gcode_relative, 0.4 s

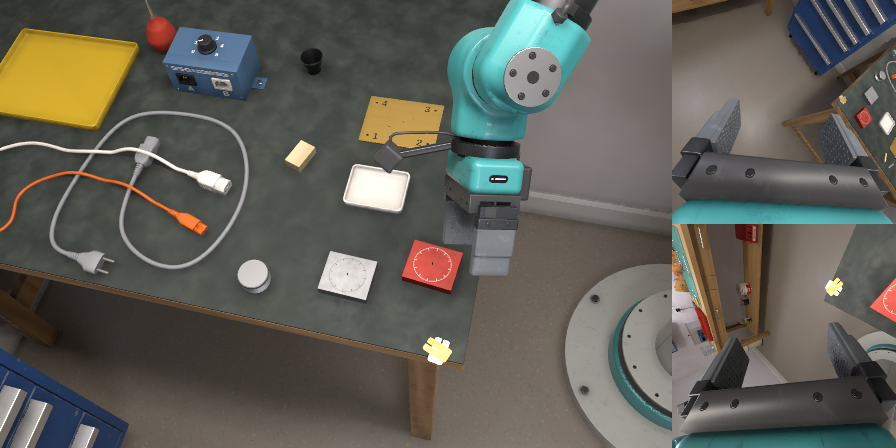R 606 27 200, 28 66 -70, 2 -73 -68, 94. L 407 326 223, 78 7 -62, 27 -94 22, 94. Camera 757 330 857, -2 -49 -87, -97 22 -11

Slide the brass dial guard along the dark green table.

T1 G91 G1 X14.3 Y18.4 Z-24.6 A-11.6 B-10.4 C28.0 S94.0
